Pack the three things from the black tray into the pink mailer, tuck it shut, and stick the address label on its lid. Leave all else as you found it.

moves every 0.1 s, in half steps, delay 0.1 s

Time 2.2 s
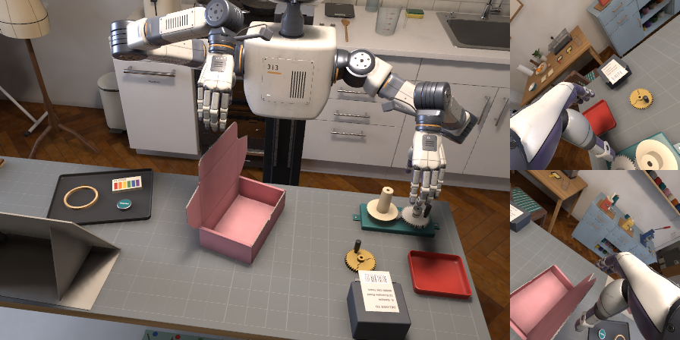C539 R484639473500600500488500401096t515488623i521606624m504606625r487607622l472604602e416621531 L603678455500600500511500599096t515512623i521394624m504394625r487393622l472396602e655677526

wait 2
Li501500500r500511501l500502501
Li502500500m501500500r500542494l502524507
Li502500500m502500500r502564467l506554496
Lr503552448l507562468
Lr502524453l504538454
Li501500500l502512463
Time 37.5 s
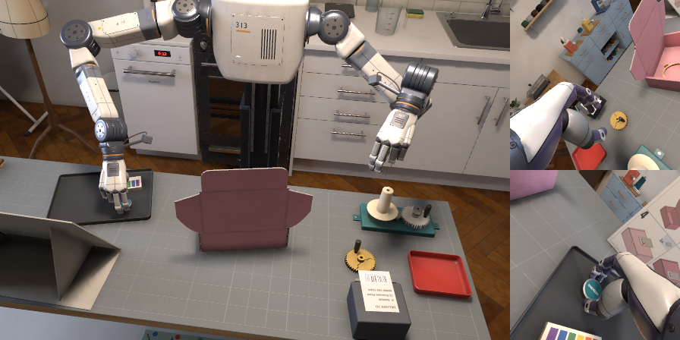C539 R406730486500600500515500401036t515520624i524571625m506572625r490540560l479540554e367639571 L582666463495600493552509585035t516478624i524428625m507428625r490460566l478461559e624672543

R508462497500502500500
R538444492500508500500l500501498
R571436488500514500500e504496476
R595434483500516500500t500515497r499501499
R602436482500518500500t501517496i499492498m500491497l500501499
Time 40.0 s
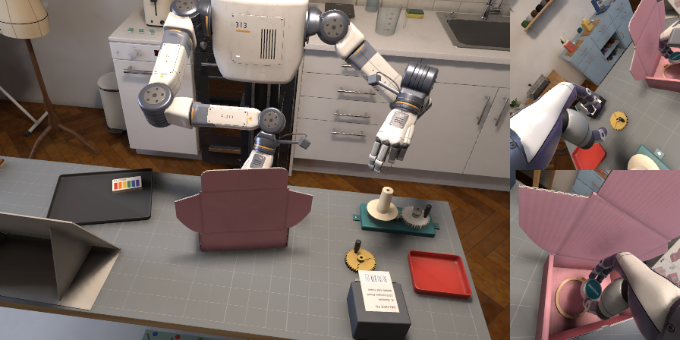C539 R507707468500600501458501409035t515521624i524571625m506572625r490543556l478542551e436658509 L582666463495600493552509585035t516478624i524428625m507428625r490460566l478461559e624672543

hold
R501542499
R501584499499500501500
R500602500e512540517
R501588499e510532515
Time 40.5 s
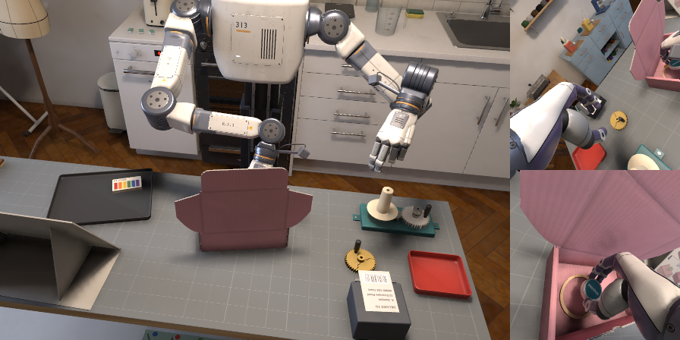C539 R507717468500600500458500409035t515521624i524571625m506572625r490543556l478542551e437662511 L582666463495600493552509585035t516478624i524428625m507428625r490460566l478461559e624672543

R503566500e507524513
R501544501
R500520500
hold
hold
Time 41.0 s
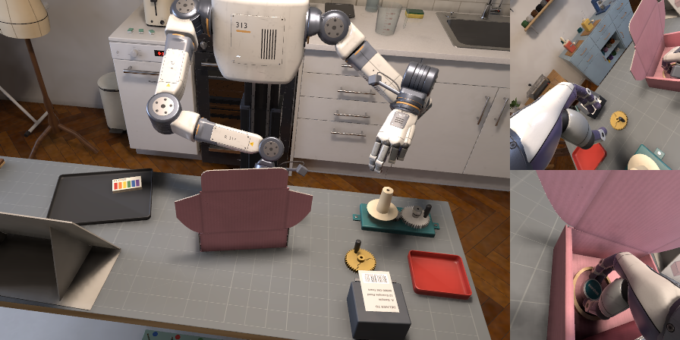C539 R508730468500600500459500409035t515521624i524571625m506572625r490543556l478542551e439667514 L582666463495600493552509585035t516478624i524428625m507428625r490460566l478461559e624672543

hold
Rt501510498i499495499m500495498
Rt499500500i500499500m500499500
Rt500498500i500502500m500502500
R499498501t500496500i500505500m500504500
R500482500t501495500i500509500m500507500r500499502l500499501
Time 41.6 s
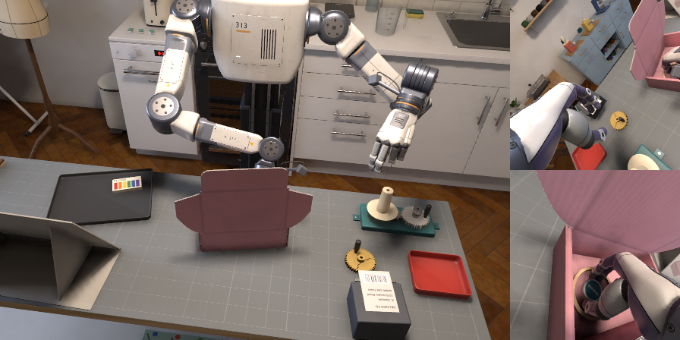C539 R508730468500600500459500409040t514518624i524572626m506573625r490543556l478542551e439667514 L582666463495600493552509585035t516478624i524428625m507428625r490460566l478461559e624672543

R500462500i500507500r500497503l501497503
R500444500500496500500t501498500i500503500m501503500r500498506l501498505
R499430501500494500500r500499504e484466485
R496410501500488500500r500500503e474454481
R485400504500484500500r500500502l500501503e463450484
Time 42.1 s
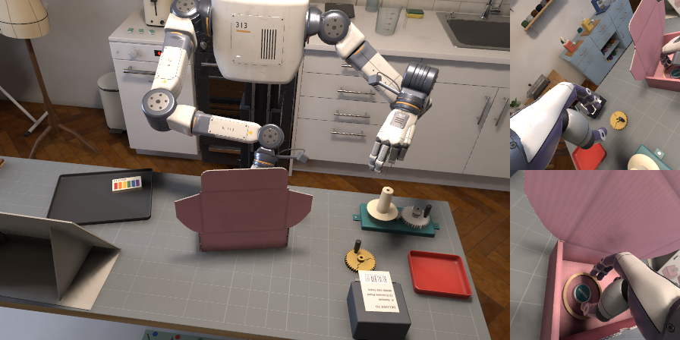C539 R508717468500600500461500408050t515514624i524579626m506579625r490540561l479539556e437663512 L582666463495600493552509585035t516478624i524428625m507428625r490460566l478461559e624672543

R454418516500482500500r500500502e431458497
R423446531500480500500r500500502
R400476540501480499500r500500502l500500501
R395492540501482499500r500500502
R393502541501484501500r500500502l500499501e383482557
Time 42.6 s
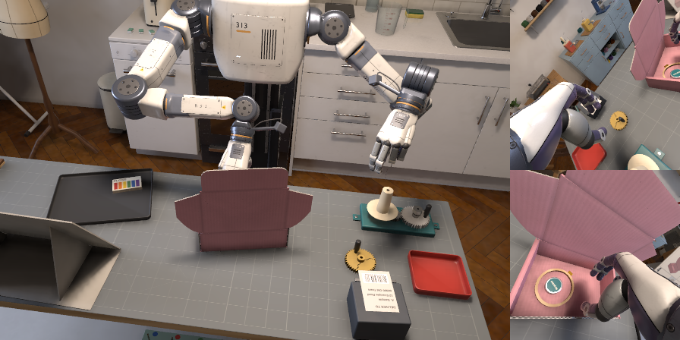C539 R491702474500600499477500403050t515514624i524579626m507579625r490540564l478540558e418654513 L582666463495600493552509585035t516478624i524428625m507428625r490460566l478461559e624672543

R393500541501484501500e385476567
R393500541501484501500e388472578
R392500543500484500500e388470592
R392500543500484500500e397464601
R392502543501484499500e405462612
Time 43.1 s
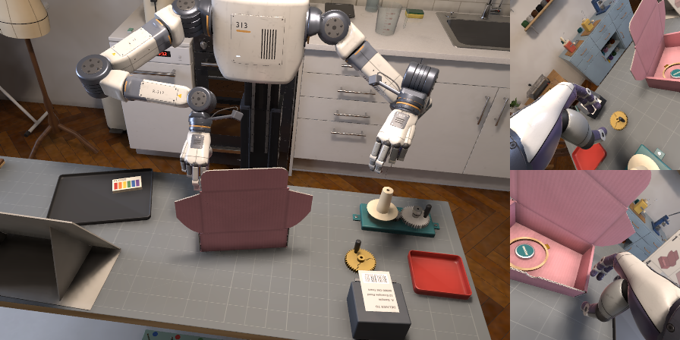C539 R464702485500600499491499400050t515514624i524579626m507579625r490540566l478539559e389649531 L582667463495600493552509585035t516478624i524428625m507428625r490460566l478461559e624672543

R393504541503484500500e414458620
R395508540500484500500e428456626
R395514540500482500500
R396524541500482500500
R397532540500484500500
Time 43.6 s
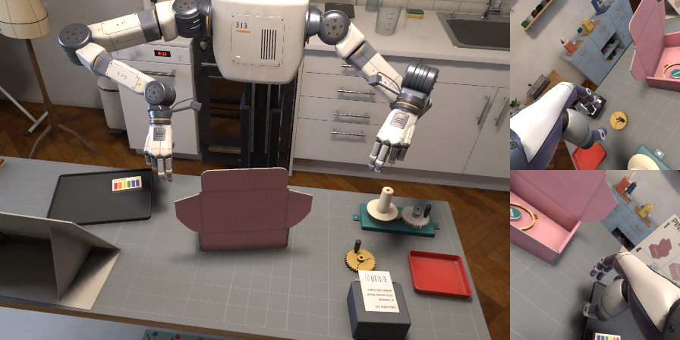C539 R438704495500600500506500400050t515514624i524579626m507579625r490540566l478539559e369638562 L582666463495600493552509585035t516478624i524428625m507428625r490460566l478461559e624672543

R399540538500484500500
R402544538500484500500
R402544538500484500500
R402544538500484500500
R407542535500484500500
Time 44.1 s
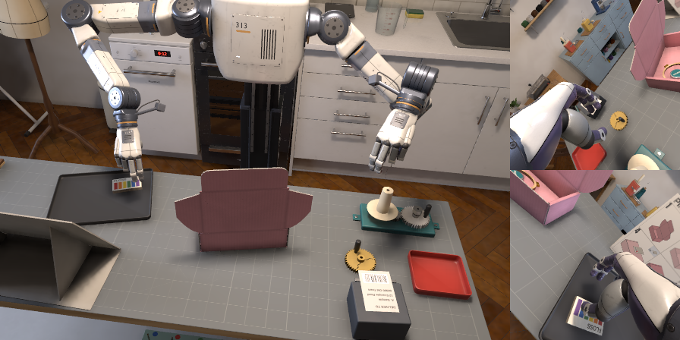C539 R412714505500600500520500402050t515514624i524579626m507579625r490540566l478539559e364629587 L582666463495600493552509585035t516478624i524428625m507428625r490460566l478461559e624672543

R440528522
hold
hold
hold
hold
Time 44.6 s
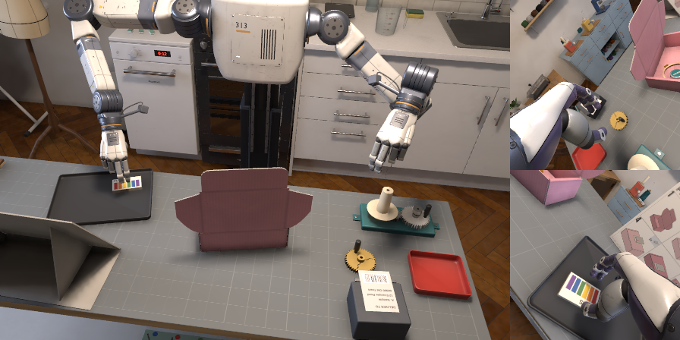C539 R402719509500600500526500403050t515514624i524579626m507579625r490540566l478539559e364626594 L582667463495600493552509585035t516478624i524428625m507428625r490460566l478461559e624672543

hold
R499510501t500494500i500506500m500506500
R500520503t500490500i500511500m500510500
R500528503501498499500
R500526500
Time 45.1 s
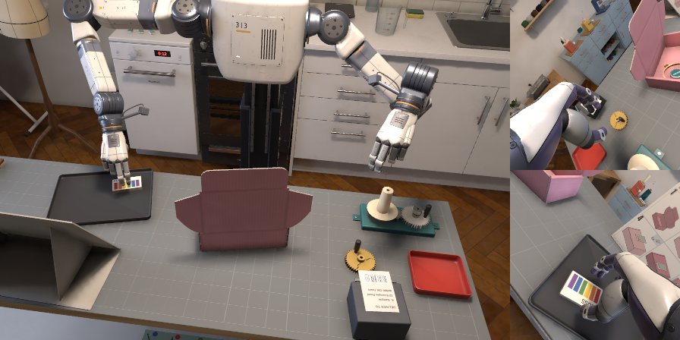C539 R402722510500600500526500403064t515508624i524586626m507586625r490540566l478539559e364627593 L582666463495600493552509585035t516478624i524428625m507428625r490460566l478461559e624672543

R500526500
R500526500
R501526501
R501524501
R500516500
